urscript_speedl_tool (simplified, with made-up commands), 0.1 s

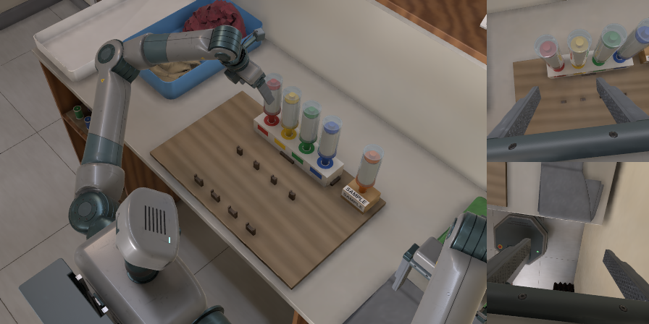R 341 984 403, 0 100 0, 68 0 -74, 128. L 33 1134 1121, 31 91 29, 68 0 -73, 98. Base. Camera 1461, 0 80 60, 100 0 0

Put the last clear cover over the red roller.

right: speedl(in_tool([0.000, 0.000, 0.000, 0.00, 0.00, 0.00]), a=5)
right: rq_move(0)
left: speedl(in_tool([-0.004, 0.006, -0.008, -0.03, 0.04, 0.03]), a=5)
left: rq_move(43)
set_base([0.000, 0.000, 0.00])
